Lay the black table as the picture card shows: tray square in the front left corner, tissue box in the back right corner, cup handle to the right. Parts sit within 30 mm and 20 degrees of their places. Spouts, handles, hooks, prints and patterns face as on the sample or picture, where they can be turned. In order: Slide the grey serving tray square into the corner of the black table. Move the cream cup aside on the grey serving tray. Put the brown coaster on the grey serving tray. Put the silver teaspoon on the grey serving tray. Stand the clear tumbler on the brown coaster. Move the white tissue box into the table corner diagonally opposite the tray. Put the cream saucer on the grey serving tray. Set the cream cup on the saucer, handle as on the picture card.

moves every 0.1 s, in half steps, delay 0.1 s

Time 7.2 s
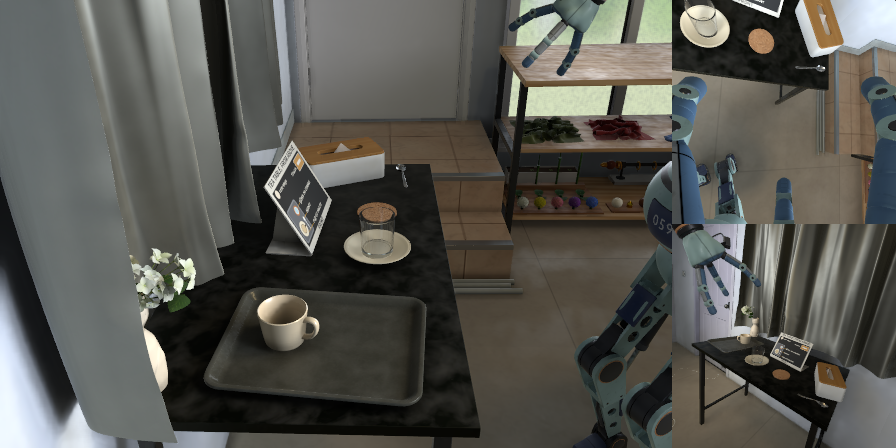C529 R604584578445579526543500590142t500418647i571541647m429541647e704498518

hold
B504502497
B514507489
B528513478
B540518469
B549521463
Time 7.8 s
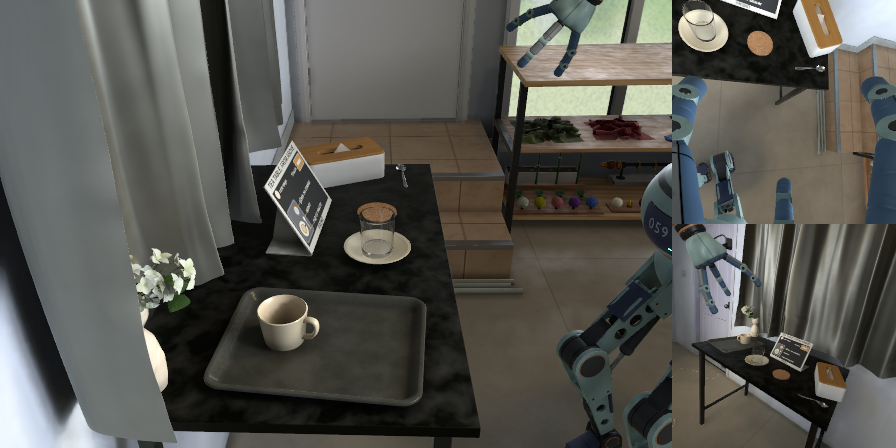C529 R600584576446579528547501588142t500418647i571541647m429541647e699498513

B553522460
B552522460
B546520464
B537517471
B524511481
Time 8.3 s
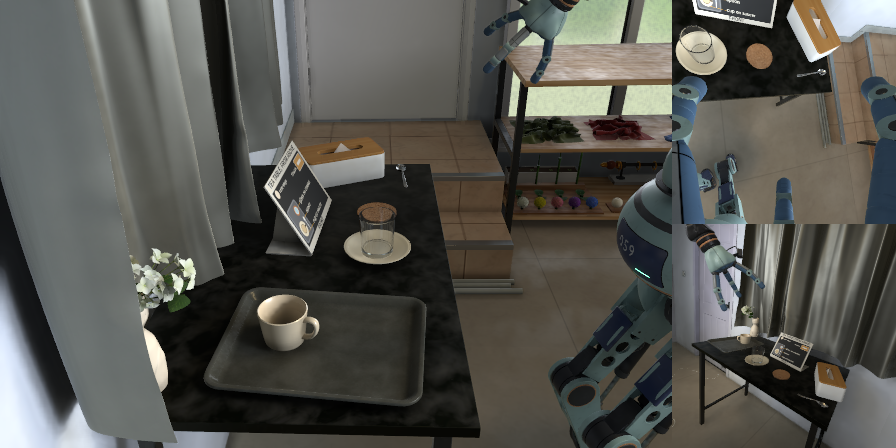C529 R584584567451579536559500581142t500418647i571541647m429541647e675498491

B511505492
hold
hold
hold
hold
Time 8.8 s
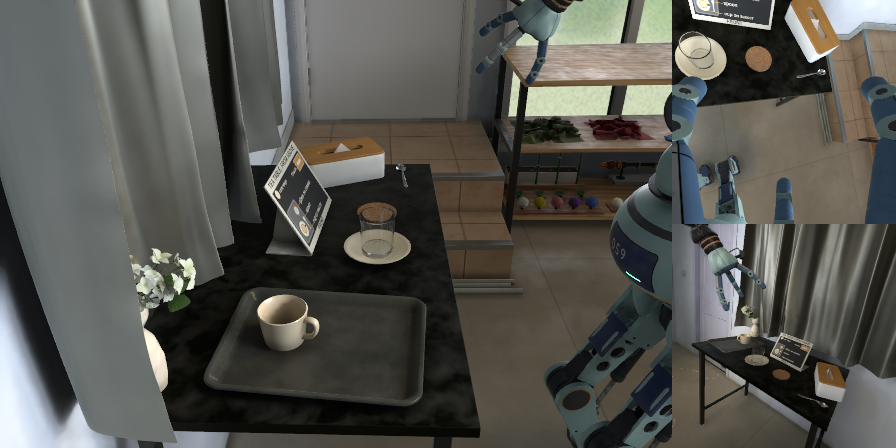C529 R582584567451579537561500579142t500418647i571541647m429541647e668498487

hold
hold
hold
R494500492t500511500i491495500m509495500
R485502481501498499500t500512500i490494500m510494500
R470504465503494497500t500511500i490495500m510495500
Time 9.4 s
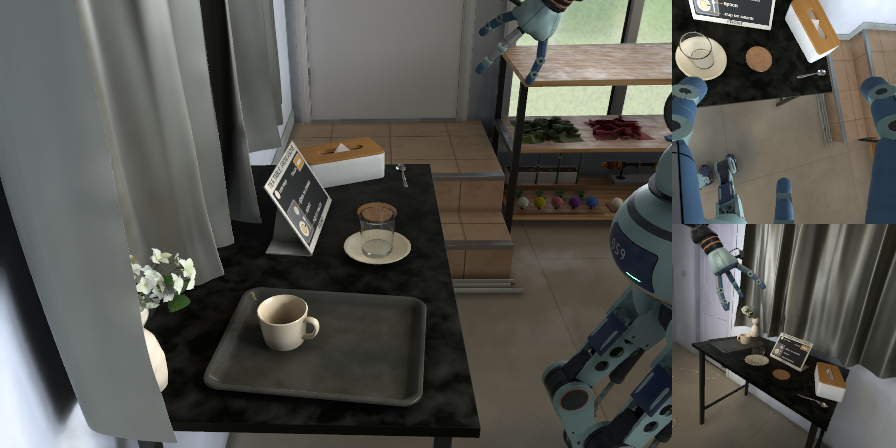C529 R582584566451579537561500579142t500420647i569540647m431540647e668498487

R456508447501492496500t500507499i491495499m509495499
R444510433501490496500t500506500i491495500m509495500
R435510423503488494500t500505500i491494500m509494500
R432510417503486494500t500506500i490494500m510494500
R431510416503486494500t500507500i490494500m510494500
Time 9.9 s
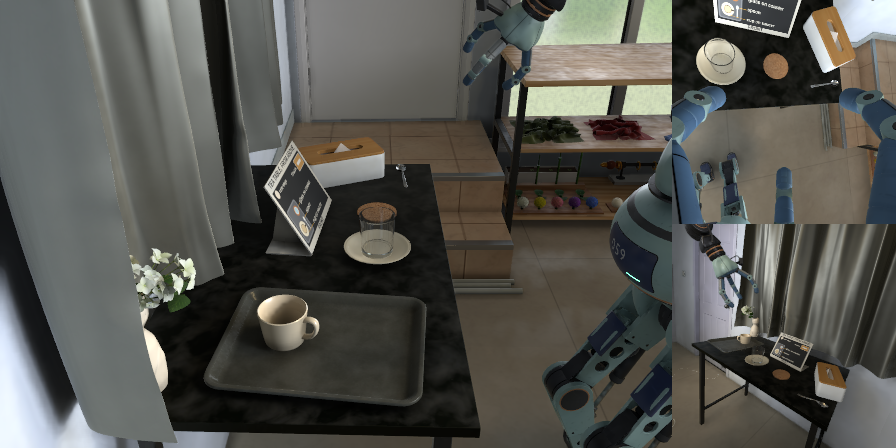C529 R569586552452580535554496584109t500435647i553531647m447531647e669497496

R433512416503488494500t500508500i490494500m510494500
R436512415501488496500t500508500i496498500m504498500
R436512413501486496500t500508500i496498500m504498500
R440512414500486494500t500508500m503499500
R442512412500486494500t500497500m502499500
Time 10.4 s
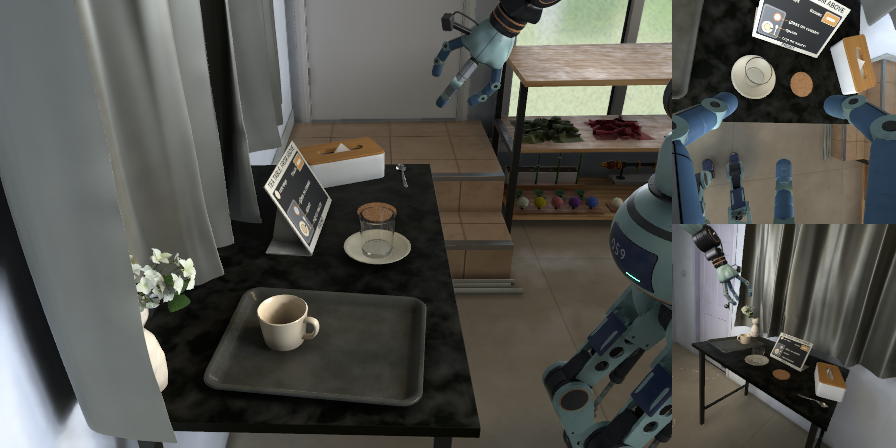C529 R550589529453582532543490590085t500446647i542525647m457525647e657496505

R443512411503486494500t500505499i488493498m512493498
R446512408503486494500t500505500i499499500m501499500
R448512405501486496500t500510499i491495498m509495498
R451512405501486496500t500503500i505503500m495503500
R454510405503486494500i504502500m496502500
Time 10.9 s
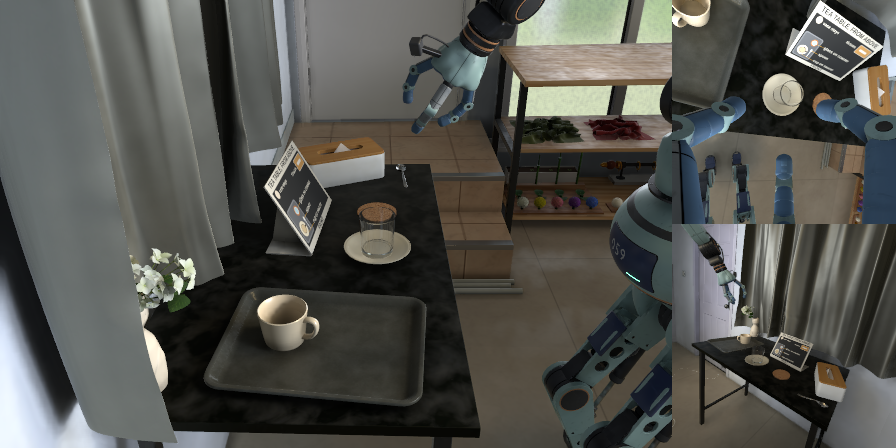C529 R535592504454584528531486594070t500454646i536521646m464521646e639498503

R455510403503486494500
R458512403501486496500
R461512400501486496500t500499500
R464510400501486496500
R467510400501486496500
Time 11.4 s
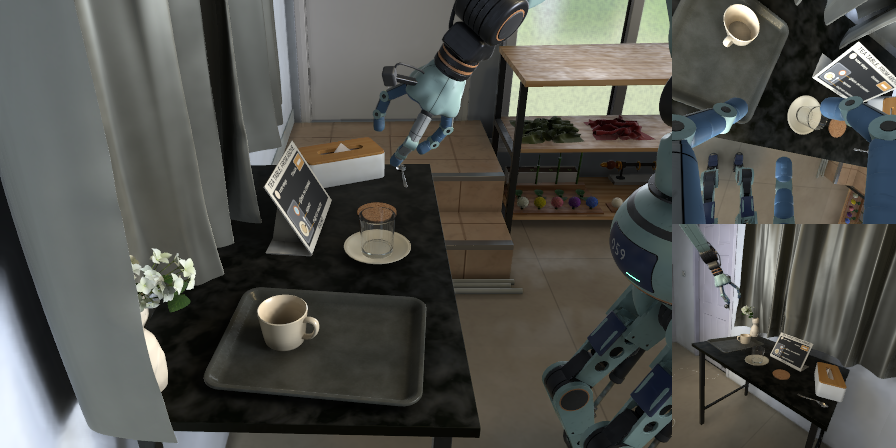C529 R522595478455586524518482597075t500455646i540523646m461523646e623504495

R469512400503486494500
R472512399503486494500
R474512398501486496500
R474510398501486496500
R474510401501486496500
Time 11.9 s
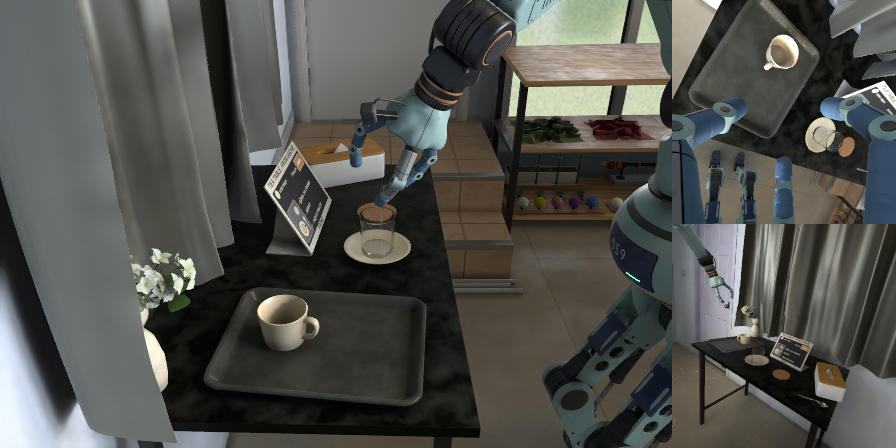C529 R514598451457588521505479598075t500454646i540523646m461523646e610514481

R477510409503486497500
R480510423501488499500
R486506447500492497500
R493502469
R496500486500498500500
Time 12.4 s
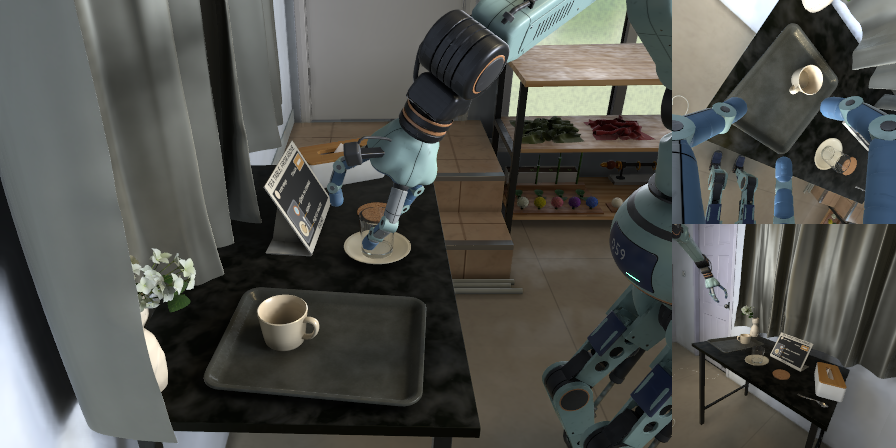C529 R507601429459589518494477597075t500454646i540523646m461523646e601527469

R498500496
hold
hold
R501504501
R501510501e501510501
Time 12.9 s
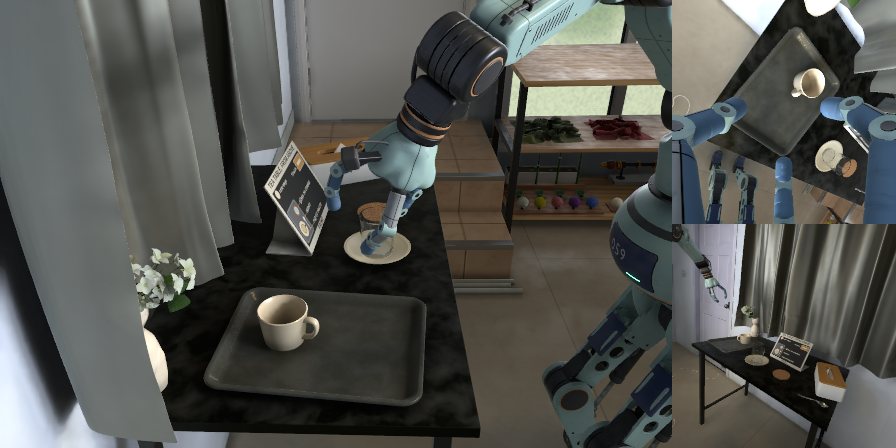C529 R507601427458589518493477597075t500454646i540523646m461523646e601528468

R500520500e501524501
R501530501e501538501
R501534501e501546501
R500540500e501552501
R500546500e500552500
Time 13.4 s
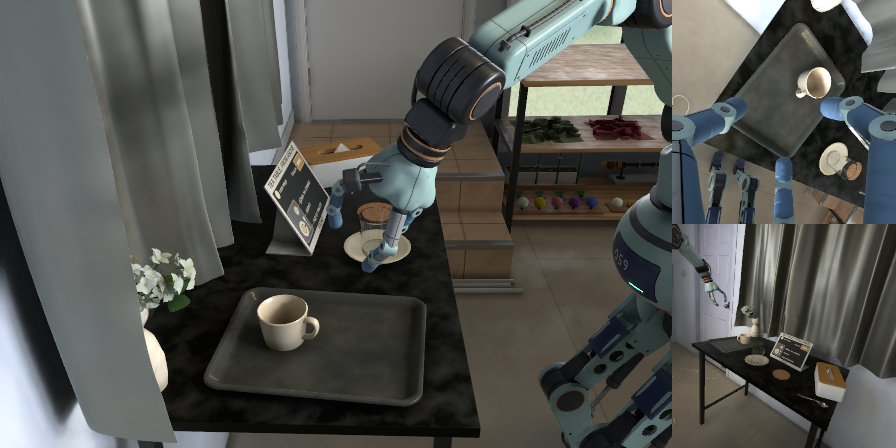C529 R507609427459589518493477597075t500454646i540523646m461523646e601535468

R500552500e500550500
R499548499e500548500
R497542500e500546500
R499540501e500544500
R500540500e500542500
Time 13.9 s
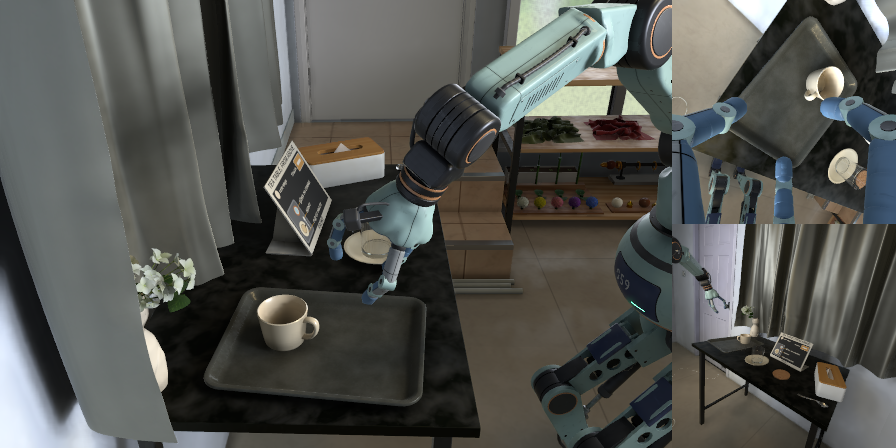C529 R507622427458589518493477597075t500454646i540523646m461523646e601549468

R499540499e500542500
R499542499e499542501
R500544500e499542501
R500546500e499542501
R500542500e497542500
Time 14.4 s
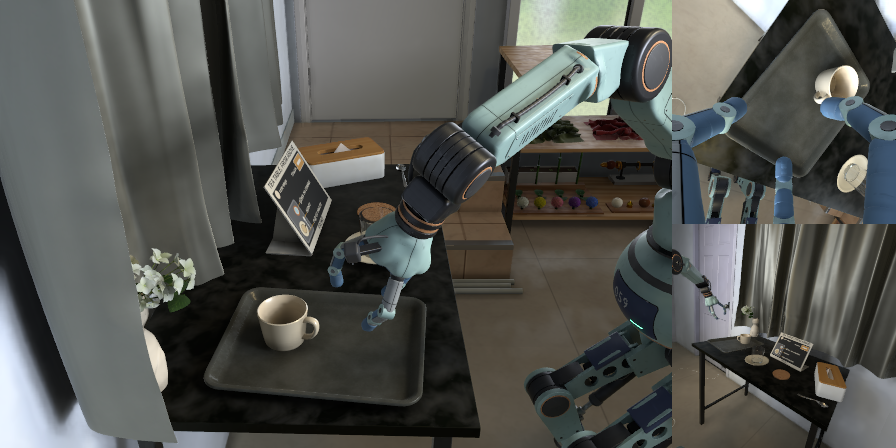C529 R507633427458589518493477597075t500454646i540523646m461523646e601561468

R499542499e496542502
R499544499e496542502
R500546500e496542502
R499546501e496542502
R499542501e494540503
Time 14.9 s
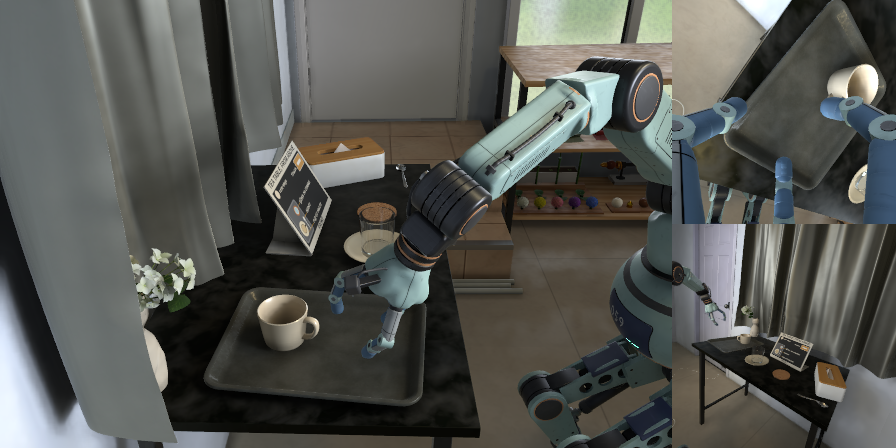C529 R507646427458589518493477597075t500454646i540523646m461523646e600572468

R500542500e496540502
R500544500e494540503
R500542500e494538503
R500540500e496536504
R500538500e496536504
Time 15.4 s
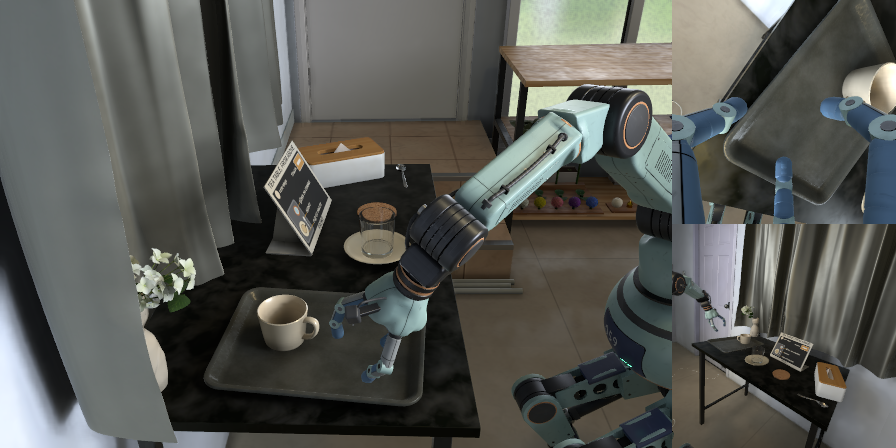C529 R507657427458589518493477597075t500454646i540523646m461523646e599583469

R500538500e496534504
R501534501e497530503
R501526501e499526504
R500518500e499518501
R501510499e500510500
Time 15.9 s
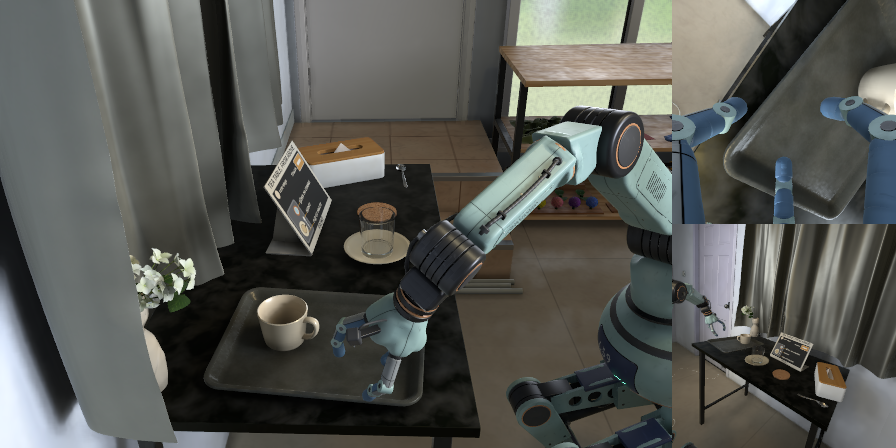C529 R507666427458589518493477597075t500454646i540523646m461523646e598591470

hold
R500502500
hold
hold
hold
R500510500t500505500i496498500m504498500
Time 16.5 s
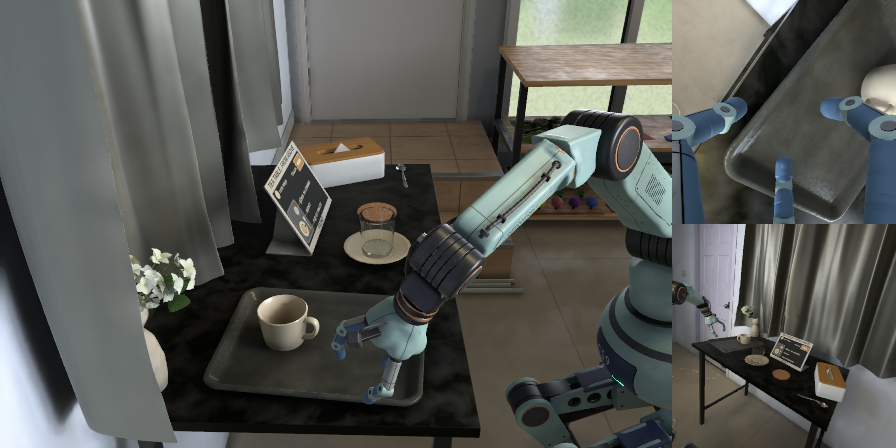C529 R507666427458589518493477597075t500454646i540523646m461523646e598593470

R499520499
R500534497i496498500
R500544497499500501500t500501500i499500500m501500500
R499544499t500507499i492495499m508495499
R499536499t500502500i498499500m502499500
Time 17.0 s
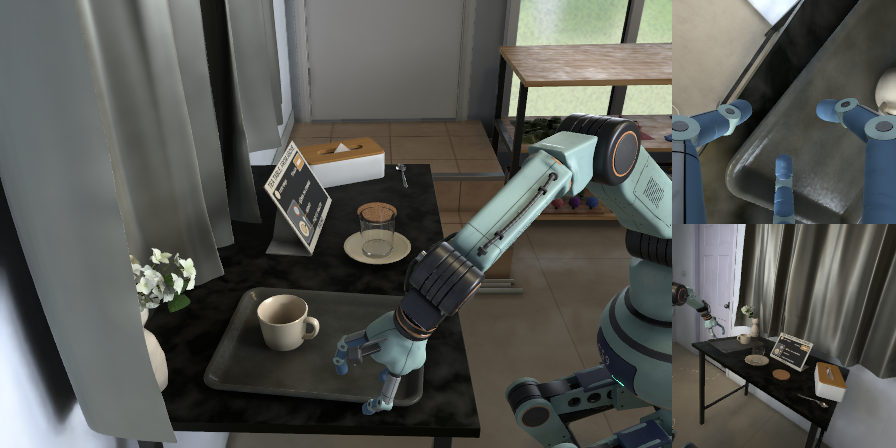C529 R507674426458589517493478597067t500459646i536521646m464521646e597594469

R499526499t500507499i491495498m509495498
R500518500t500499501i501501501m498501501
R500510500i502501501m498501501
Rm494502502
Rm493502502
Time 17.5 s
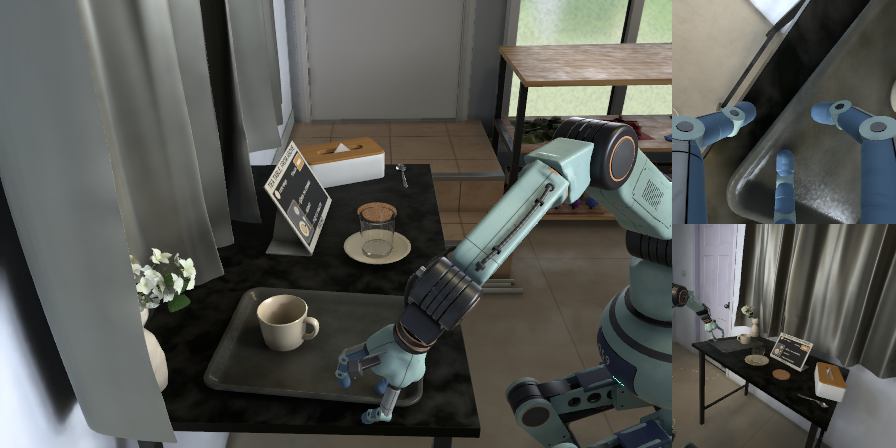C529 R507679426458589517493478597057t500462647i533519647m471518645e596596469

Rt500498500m492502502
Rt500506500i495497500m501498502
R500502497t500512500i489494500m507494502
R498498493t500512500m508494501
R497500489t500512500i489494500m509493500
R498500490t500512500i489494500m511493500
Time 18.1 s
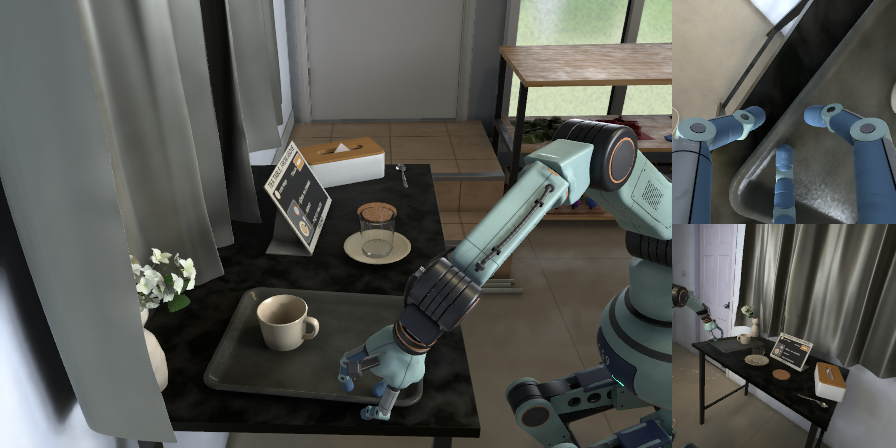C529 R506679425458589517493478597038t500473647i524514647m477514647e596596468

R501500493t500508500i492495500m507495500
R500498497t500504499i494497498m506496498
Rt500508497i490494495m510493495
Rt500511495i487492493m514490492
Rm512492493
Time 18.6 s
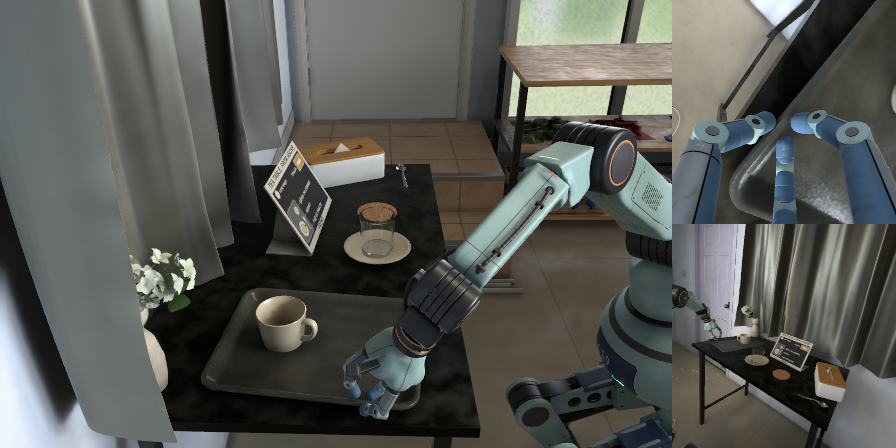C529 R506678424458589517493478597014t500483646i512507644m488509645e596597467

Rt500510495
R500498500t500511495i495495497m505494497
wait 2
R506500497500498500500
R512500495
R521500492500496500500
